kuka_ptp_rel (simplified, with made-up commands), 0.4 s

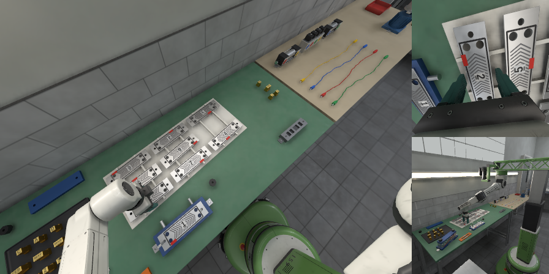R joints -91 76 121 81 -79 -58 90, 630 341 880, 0 0 -100, 100 5 0, 66. Torso joints 592. Base. Head -37 66. Camera 490 159 1490, 33 -25 -91, -60 -80 0

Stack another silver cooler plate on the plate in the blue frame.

PTP_REL {A1 0.07, A2 -0.29, A3 0.03, A4 -0.44, A5 0.08, A6 0.12, A7 0.25}
GRIP(44.2)
